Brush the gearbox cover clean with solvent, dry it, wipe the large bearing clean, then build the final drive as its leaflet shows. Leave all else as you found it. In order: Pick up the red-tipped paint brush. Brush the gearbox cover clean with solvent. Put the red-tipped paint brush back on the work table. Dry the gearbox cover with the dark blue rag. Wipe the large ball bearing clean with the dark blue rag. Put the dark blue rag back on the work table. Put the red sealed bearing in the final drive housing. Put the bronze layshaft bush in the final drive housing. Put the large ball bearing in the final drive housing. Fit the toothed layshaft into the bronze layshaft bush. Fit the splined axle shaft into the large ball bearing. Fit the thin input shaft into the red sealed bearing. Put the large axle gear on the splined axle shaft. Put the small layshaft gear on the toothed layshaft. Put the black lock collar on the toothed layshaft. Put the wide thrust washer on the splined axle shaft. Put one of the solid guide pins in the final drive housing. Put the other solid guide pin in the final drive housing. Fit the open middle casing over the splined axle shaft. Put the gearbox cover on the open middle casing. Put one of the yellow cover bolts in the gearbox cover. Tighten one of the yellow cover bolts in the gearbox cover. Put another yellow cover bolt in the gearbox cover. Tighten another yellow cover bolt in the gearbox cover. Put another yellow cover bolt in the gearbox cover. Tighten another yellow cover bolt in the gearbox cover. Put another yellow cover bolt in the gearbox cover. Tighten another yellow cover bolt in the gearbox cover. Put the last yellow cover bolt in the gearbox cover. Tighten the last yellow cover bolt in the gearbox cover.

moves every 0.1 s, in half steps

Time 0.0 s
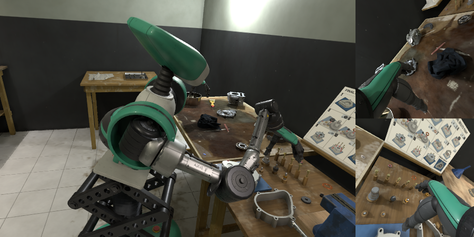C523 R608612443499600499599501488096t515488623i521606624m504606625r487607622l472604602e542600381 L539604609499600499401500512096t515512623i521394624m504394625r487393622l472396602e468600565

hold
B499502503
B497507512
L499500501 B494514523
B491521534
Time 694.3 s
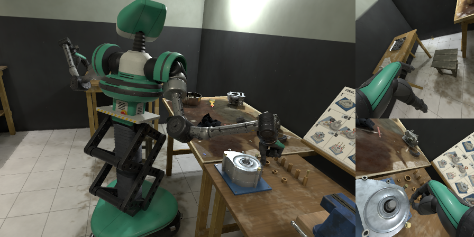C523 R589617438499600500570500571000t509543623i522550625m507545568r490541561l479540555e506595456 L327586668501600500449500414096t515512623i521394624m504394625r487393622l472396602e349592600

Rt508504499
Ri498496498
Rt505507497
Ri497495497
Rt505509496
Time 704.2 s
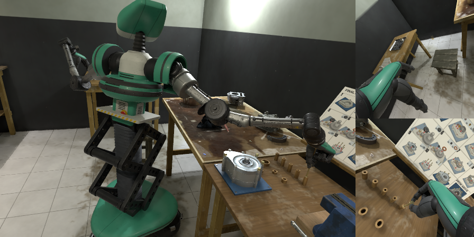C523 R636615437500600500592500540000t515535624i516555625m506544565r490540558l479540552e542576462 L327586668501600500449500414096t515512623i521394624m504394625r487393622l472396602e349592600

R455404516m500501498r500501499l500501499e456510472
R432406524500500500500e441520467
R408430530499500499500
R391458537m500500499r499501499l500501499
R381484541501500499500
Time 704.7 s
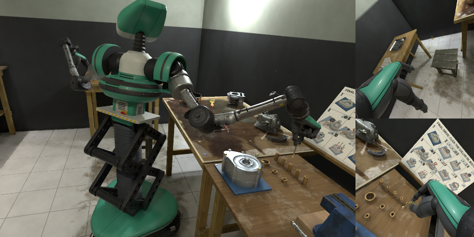C523 R617595443502600498592499539000t515536624i516555625m506545563r490541556l478541551e525584455 L327586668501600500449500414096t515512623i521394624m504394625r487393622l472396602e349592600

R378498544501500499500
R376504545500500500500
R379504545
R386510541500498500500
R398518536
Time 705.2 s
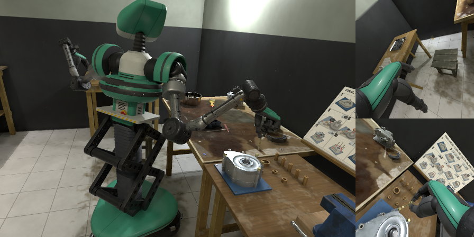C523 R586595455505600497592497539000t515536624i516555625m506545563r490542556l478542551e500599459 L327586668501600500449500414096t515512623i521394624m504394625r487393622l472396602e349592600

R425526528
R452530519
R478522509
hold
hold
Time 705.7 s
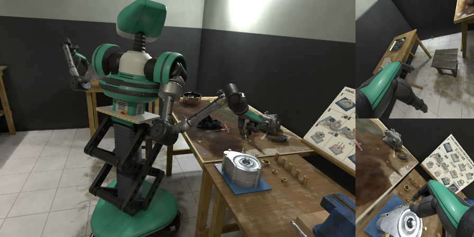C523 R575600459504600497592497539000t515536624i516555625m506545563r490542556l478542551e489605465 L327586668501600500449500414096t515512623i521394624m504394625r487393622l472396602e349592600

hold
R503504500506500500500t503512496r500501500
R504506499511500501500
R503506497510500499500
hold
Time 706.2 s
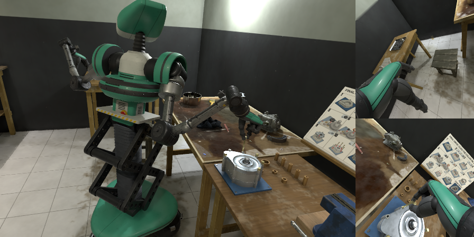C523 R575601459504600503592495539000t515536624i516556626m506545563r490543556l478542550e490605466 L327586668501600500449500414096t515512623i521394624m504394625r487393622l472396602e349592600

R500504500
R500504500
R500504500
R500504500
hold
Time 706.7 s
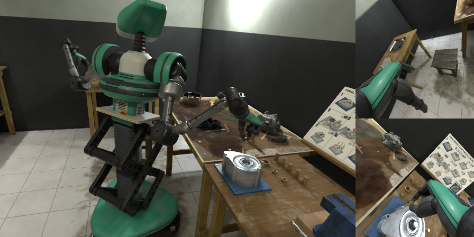C523 R575602459504600503592495539000t515536624i516556626m506545563r490543556l478542550e489606466 L327586668501600500449500414096t515512623i521394624m504394625r487393622l472396602e349592600

hold
hold
R500508500
R499520499
R499528499501500499500
R499532499
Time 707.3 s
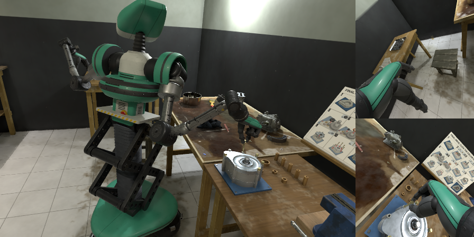C523 R575606459505600504592494539000t515536624i516556626m506545563r490543556l478542550e488607468 L327586668501600500449500414096t515512623i521394624m504394625r487393622l472396602e349592600

R500534500
R500534500
R500532500
R500528500
R500520500
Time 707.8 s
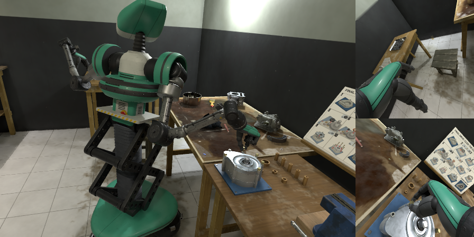C523 R575614459505600504592494539000t515536624i516556626m506545563r490543556l478542550e485609472 L327586668501600500449500414096t515512623i521394624m504394625r487393622l472396602e349592600

R500512500
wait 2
Rt502510497
hold
Rt501507498i501493498m500500501
Rt500499500i500501500m500500502r500500502l500500501
Rt500495500i501505500r500499502l500499502
Rt497496500i503503500m500500503r500499503
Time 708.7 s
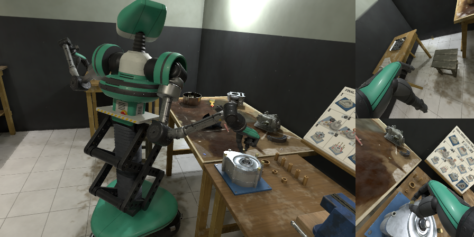C523 R575616458505600504592494539002t515535624i516559626m506545564r490542557l478542552e485610472 L327586668501600500449500414096t515512623i521394624m504394625r487393622l472396602e349592600

Rt493499500i506501500l501499502
Rt490503500i508497500m500500502r500500502
Rt492505500i508495500m500500502
Rt497506500i503494500r500500501l500500501
Rt503507499i498493498r500500501l500500501
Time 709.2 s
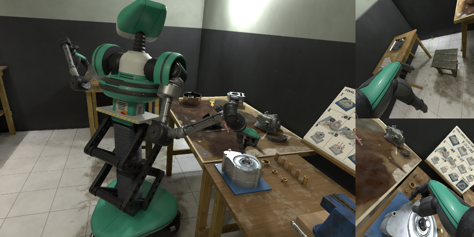C523 R575616459505600504592494539000t505537624i527556626m506545568r490542560l478541554e485610472 L327586668501600500449500414096t515512623i521394624m504394625r487393622l472396602e349592600

Rt507509499i495491498
Rt508505499i496494498m500500501r500500501
hold
Rt507504499l500500501
Rt507505499i497494498
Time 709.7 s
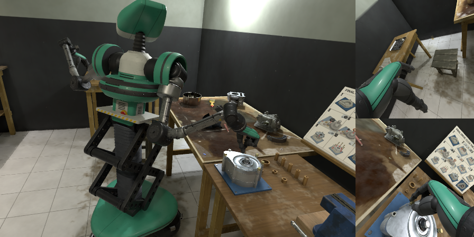C523 R575616459505600504592494539000t509539624i523554626m506545569r490542561l478541555e485610472 L327586668501600500449500414096t515512623i521394624m504394625r487393622l472396602e349592600

Rr500500501
Rt508506498i497494497
Ri497493497l501500500
Rt508507497i497492497
hold
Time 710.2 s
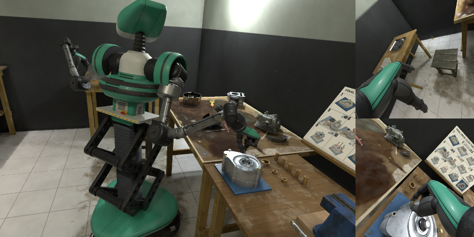C523 R575616459505600504592494539000t512537624i517557626m506545569r490542562l478541555e485610472 L327586668501600500449500414096t515512623i521394624m504394625r487393622l472396602e349592600

Rt504500500i499500500
Rt502498500i499502500m500500501
Rt502496500i499504500
Rt500496499i501503499
Rt495498499i505501499
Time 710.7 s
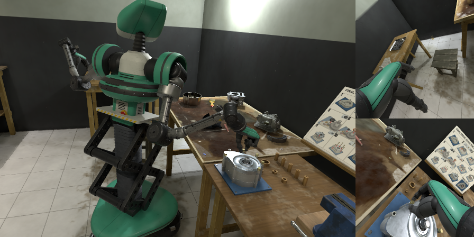C523 R575616458505600504592494539004t516533624i516560626m506545570r490542562l479541555e485610472 L327586668501600500449500414096t515512623i521394624m504394625r487393622l472396602e349592600

Rt491502500i509498500
Rt490505500i509496500
Rt494506500i506495500
Rt500507500i500494499
Rt505508499i496492498
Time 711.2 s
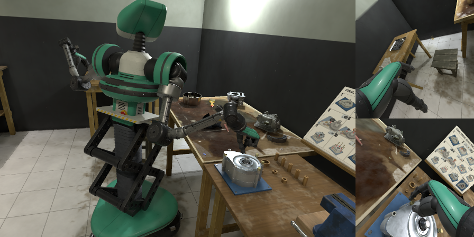C523 R575616459505600504592494539000t506538624i526555626m506545570r490542562l479541555e485610472 L327586668501600500449500414096t515512623i521394624m504394625r487393622l472396602e349592600

Rt507508499i495491498
Rt507504500i497494499
Rt507504499
Rt507505499i497495498
Rt508505498
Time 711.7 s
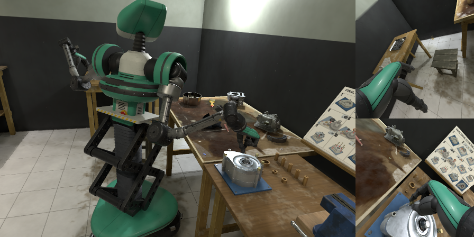C523 R575616459505600504592494539000t509539624i523554626m506545570r490542562l479541555e485610472 L327586668501600500449500414096t515512623i521394624m504394625r487393622l472396602e349592600

Ri497494497
Rt508506498i497493497
Ri497493497
Rt508508497
hold
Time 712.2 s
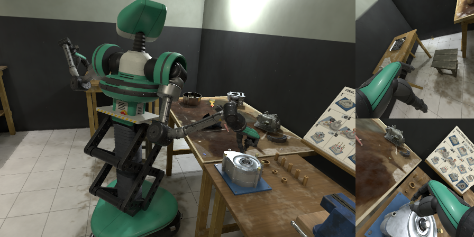C523 R575616459505600504592494539000t513537624i517557626m506545570r490542562l479541555e485610472 L327586668501600500449500414096t515512623i521394624m504394625r487393622l472396602e349592600

Rt504499500i499501500
Rt502496500i499504500
Rt501495500
Rt497497499i503502499
Rt492500500i507500500
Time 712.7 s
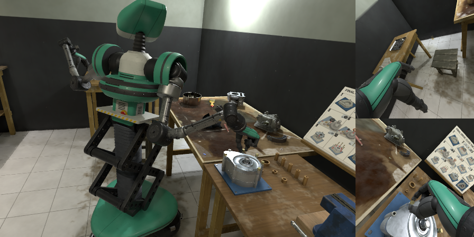C523 R575616458505600504592494539005t515532624i517560626m506545570r490542562l479541555e485610472 L327586668501600500449500414096t515512623i521394624m504394625r487393622l472396602e349592600

Rt489504500i509497500
Rt491505500i508495500
Rt498507499i503494499
Rt504508499i498492498
Rt507509499i495491498
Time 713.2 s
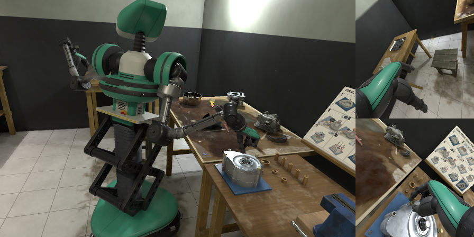C523 R575616459505600504592494539000t506540623i526554625m506545570r490542562l479541555e485610472 L327586668501600500449500414096t515512623i521394624m504394625r487393622l472396602e349592600

Rt508505500i496494499
hold
Rt507504499i497495498
Rt507505498
Rt508505498i497494497
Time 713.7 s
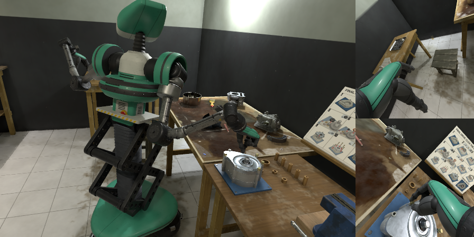C523 R575616459505600504592494539000t509539624i522555626m506545570r490542562l479541555e485610472 L327586668501600500449500414096t515512623i521394624m504394625r487393622l472396602e349592600

Ri497494497
Rt508507498i497493497
Ri497492497
Rt507508497
Rt504500500i499500500
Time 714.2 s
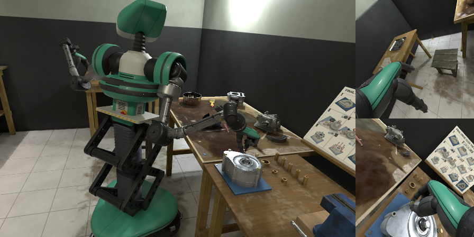C523 R575616459505600504592494539000t513537624i516557626m506545570r490542562l479541555e485610472 L327586668501600500449500414096t515512623i521394624m504394625r487393622l472396602e349592600

Rt503497500i499503500
Rt502496500i499504500
Rt499497499i501503499
Rt494499500i506501500
R500500500t490502500i509498500
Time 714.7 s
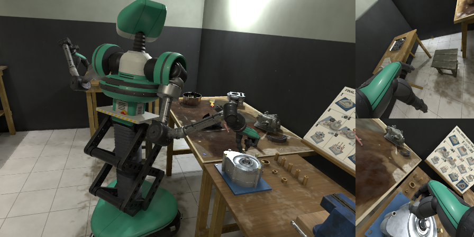C523 R575616458505600504592494539005t514533624i518561626m506545570r490542562l479541555e485610472 L327586668501600500449500414096t515512623i521394624m504394625r487393622l472396602e349592600

Rt490505500i509495500
Rt495506499i505494499
Rt501507499i499493499
Rt506508499i496492498
Rt507508499i495492498
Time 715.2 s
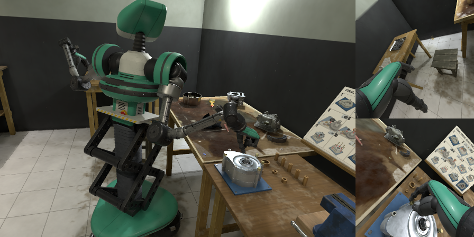C523 R575616459505600504592494539000t507540623i524553625m506545570r490542562l479541555e485610472 L327586668501600500449500414096t515512623i521394624m504394625r487393622l472396602e349592600

Rt507504500i497495499
hold
Rt508504499i498495498
Ri497494497
Rt508505498i497494497
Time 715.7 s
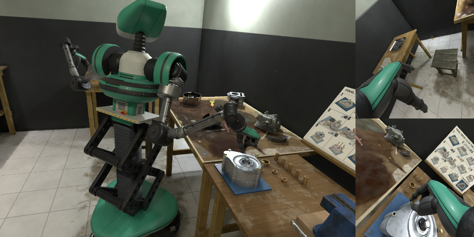C523 R575616459505600504592494539000t510539624i521555626m506545570r490542562l479541555e485610472 L327586668501600500449500414096t515512623i521394624m504394625r487393622l472396602e349592600

Rt508506497i497493497
Ri497492497
Rt507508497
hold
Rt503498500i499501500
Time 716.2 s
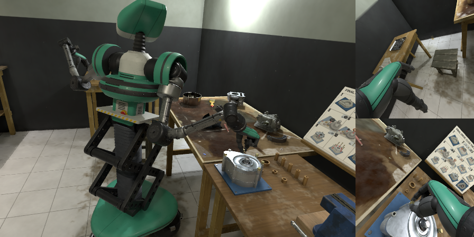C523 R575616459505600504592494539000t514537624i516557626m506545570r490542562l479541555e485610472 L327586668501600500449500414096t515512623i521394624m504394625r487393622l472396602e349592600

Rt502495500i499504500
Rt501496500i500504500
Rt496498500i504502500
Rt491501500i508499500
Rt490504500i510496500
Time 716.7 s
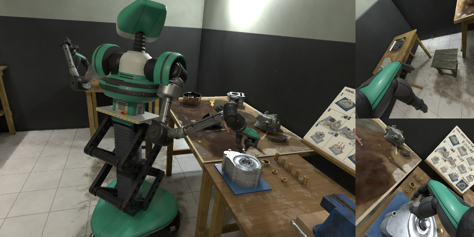C523 R575616458505600504592494539005t512533624i520560626m506545570r490542562l479541555e485610472 L327586668501600500449500414096t515512623i521394624m504394625r487393622l472396602e349592600

Rt493506500i507495500
Rt499507500i502494499
Rt504508499i496492498
Rt507508499i495491498
Rt507505499i496494498
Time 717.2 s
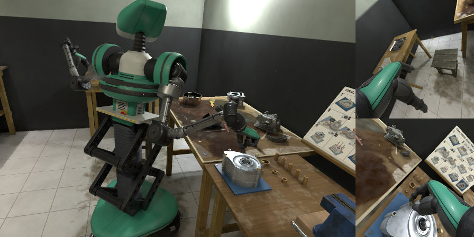C523 R575616459505600504592494539000t507540624i524553626m506545570r490542562l479541555e485610472 L327586668501600500449500414096t515512623i521394624m504394625r487393622l472396602e349592600

Rt507504499i497495498
hold
Rt507505498i497494497
Rt507506498
Rt508506498i497493497
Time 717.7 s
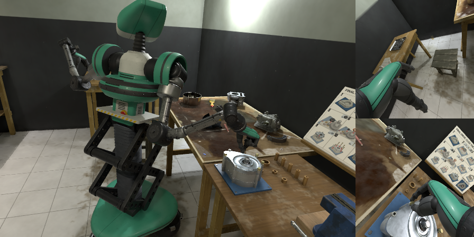C523 R575616459505600504592494539000t510538624i520556626m506545570r490542562l479541555e485610472 L327586668501600500449500414096t515512623i521394624m504394625r487393622l472396602e349592600

hold
Rt508507497i498492497
Rt507508497
Rt503499500i498500500
Rt502496500i499503500
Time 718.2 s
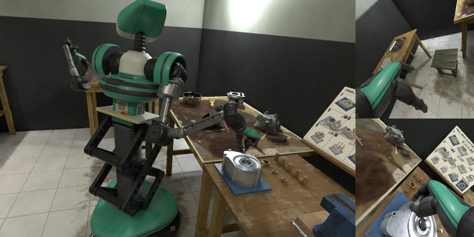C523 R575616459505600504592494539000t515536624i516557626m506545570r490542562l479541555e485610472 L327586668501600500449500414096t515512623i521394624m504394625r487393622l472396602e349592600

Rt501496500i499504500
Rt498497500i502503500
Rt493500500i506500500
R500500500t490503500i510497500
Rt491505500i509495500
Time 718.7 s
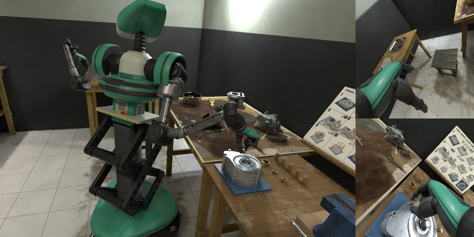C523 R575616458505600504592494539004t509533624i522560626m506545570r490542562l479541555e485610472 L327586668501600500449500414096t515512623i521394624m504394625r487393622l472396602e349592600

Rt496506499i504494499
Rt502507499i498493498
Rt507509499i495491498
Rt508506500i496494499
hold
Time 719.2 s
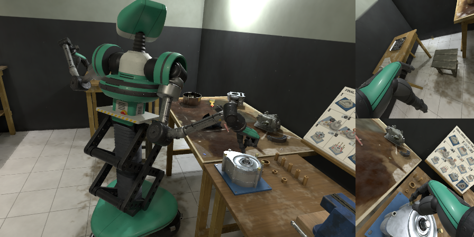C523 R575616459505600504592494539000t507540624i523553626m506545570r490542562l479541555e485610472 L327586668501600500449500414096t515512623i521394624m504394625r487393622l472396602e349592600

Rt507504499i497495498
Rt507504498
Rt508505498i497494497
Ri497493497
Rt508507498i497493497
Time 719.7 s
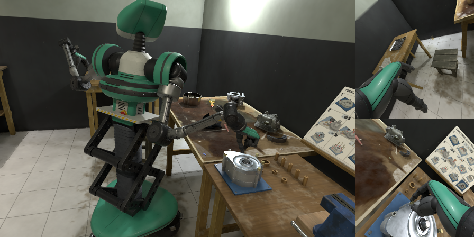C523 R575616459505600504592494539000t510538624i520556626m506545570r490542562l479541555e485610472 L327586668501600500449500414096t515512623i521394624m504394625r487393622l472396602e349592600

Ri497492497
Rt507508497
Rt504500500i499500500
Rt503497500i500502500
Rt502495500i499504500
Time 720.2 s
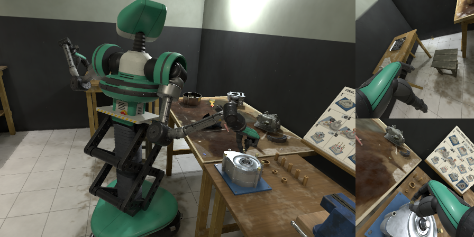C523 R575616458505600504592494539001t515535624i516558626m506545570r490542562l479541555e485610472 L327586668501600500449500414096t515512623i521394624m504394625r487393622l472396602e349592600

Rt500496499i501503499
Rt495498499i505501499
Rt491502500i509498500
Rt489505500i509496500
Rt493506500i505495500
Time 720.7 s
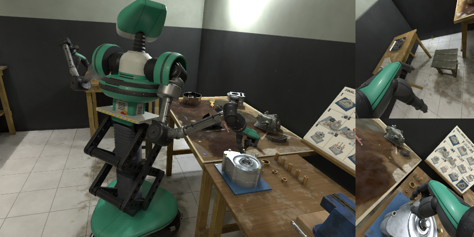C523 R575616458505600504592494539003t507534624i525559626m506545570r490542562l479541555e485610472 L327586668501600500449500414096t515512623i521394624m504394625r487393622l472396602e349592600

Rt500507499i500494499
Rt506508499i497492498
Rt508509499i496491498
Rt507504500i496494499
R500500500
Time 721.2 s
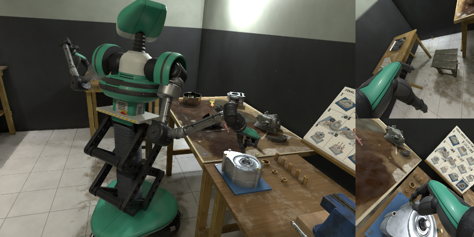C523 R575616459505600504592494539000t508540624i524554626m506545570r490542562l479541555e485610472 L327586668501600500449500414096t515512623i521394624m504394625r487393622l472396602e349592600

Rt507504499
Rt507505498i497494497
Rt508506498i497494497
Ri497493497
Rt508507497i497492497
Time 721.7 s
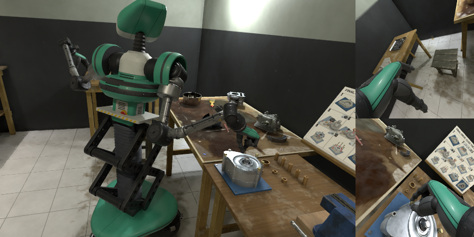C523 R575616459505600504592494539000t511538624i519556626m506545570r490542562l479541555e485610472 L327586668501600500449500414096t515512623i521394624m504394625r487393622l472396602e349592600

hold
hold
Rt503499500i499501500
Rt502496500i499504500
Rt502496500
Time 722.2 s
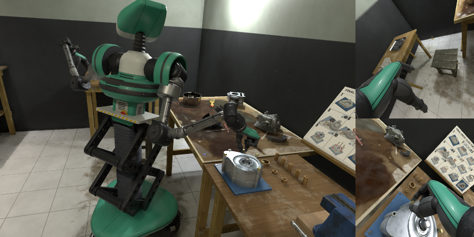C523 R575616459505600504592494539002t515535624i516559626m506545570r490542562l479541555e485610472 L327586668501600500449500414096t515512623i521394624m504394625r487393622l472396602e349592600

Rt497497500i503502500
Rt492500500i507500500
Rt490504500i510497500
Rt491505500i508495500
Rt498506500i503494499
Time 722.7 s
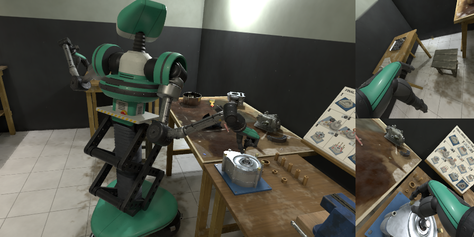C523 R575616458505600504592494539001t506535624i526558626m506545570r490542562l479541555e485610472 L327586668501600500449500414096t515512623i521394624m504394625r487393622l472396602e349592600

Rt504508499i498492498
Rt507509499i495491498
Rt508505499i496494498
hold
Ri497495498
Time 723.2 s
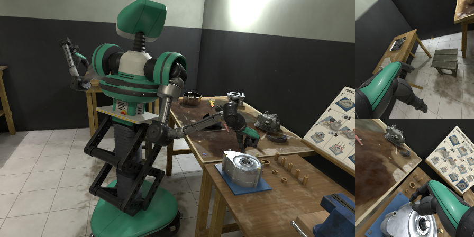C523 R575616459505600504592494539000t509539624i523554626m506545570r490542562l479541555e485610472 L327586668501600500449500414096t515512623i521394624m504394625r487393622l472396602e349592600

Rt507505499
Rt507506498i497494497
Rt508506498i497493497
Ri497493497
Rt507507497i497492497
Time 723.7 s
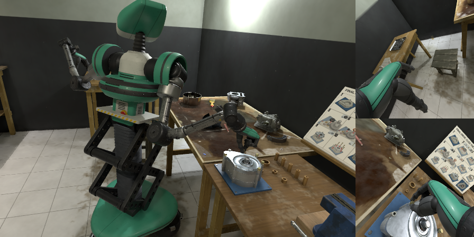C523 R575616459505600504592494539000t512537624i519556626m506545570r490542562l479541555e485610472 L327586668501600500449500414096t515512623i521394624m504394625r487393622l472396602e349592600

hold
Rt503500500i498500500
Rt502497500i499503500
Rt502496500i500504500
Rt499497499i502503499
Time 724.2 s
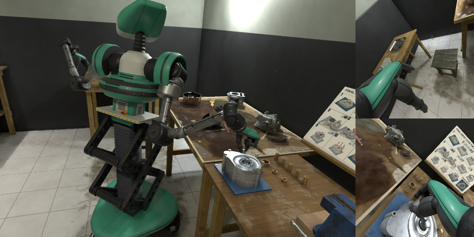C523 R575616458505600504592494539003t516534624i516559626m506545570r490542562l479541555e485610472 L327586668501600500449500414096t515512623i521394624m504394625r487393622l472396602e349592600

Rt494499500i506501500
Rt490502500i509498500
R500500500t490505500i509495500
Rt495506500i505494500
Rt501507499i499493499
